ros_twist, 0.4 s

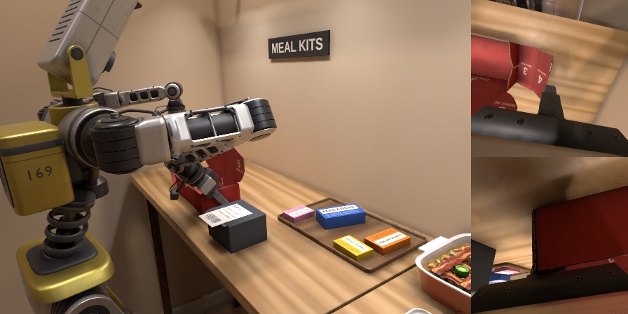R 403 -43 887, 60 -13 -79, 21 98 0, 9. L 466 291 1004, 0 0 -100, 23 97 0, 0. Base. Camera -172 -828 1311, 60 75 -28, 76 -64 -7

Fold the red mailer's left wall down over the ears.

right_twist: {linear: {x: -0.005, y: -0.042, z: -0.023}, angular: {x: 0.00, y: 0.00, z: 0.00}}
right_gripper: {position: 0.007}
left_twist: {linear: {x: 0.006, y: 0.002, z: -0.067}, angular: {x: -0.29, y: 0.07, z: 0.02}}
left_gripper: {position: 0.000}
cmd_vel: {linear: {x: 0.000, y: 0.000}, angular: {z: 0.000}}
